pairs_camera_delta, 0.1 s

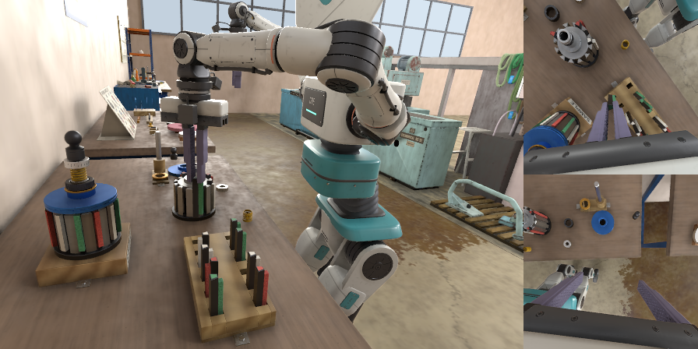R -102 -364 1213, -6 94 33, -15 -34 93, 128. L -144 4 666, -5 94 34, 98 12 -17, 12. Base. Camera 419, 6 -94 -33

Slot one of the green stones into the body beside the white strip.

R: position x=+0 y=+0 z=+0 rotation rx=-0.1 ry=+0.0 rz=+0.0 | L: position x=-12 y=-39 z=+44 rotation rx=-1.5 ry=+23.3 rz=+8.8 grip=-5 | base forward=+0 left=+0 turn_left=+0.0
